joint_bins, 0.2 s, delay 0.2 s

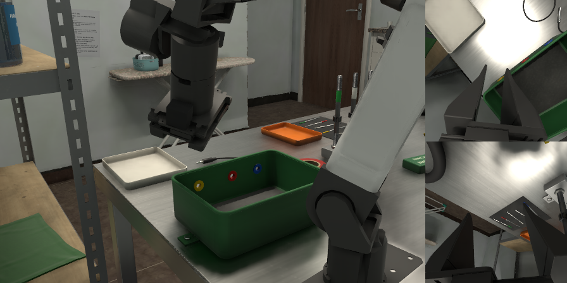R joints 8 -14 119 52 92 -38, 335 -298 119, 40 1 -92, -65 71 -27, 75. L joints -23 -20 129 52 71 101, 338 312 123, 41 -18 -89, -80 -54 -26, 27. Camera -164 667 313, 76 -57 -32, -61 -79 -3

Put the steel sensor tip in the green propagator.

128 128 128 128 128 128 255 146 147 106 141 136 66 92
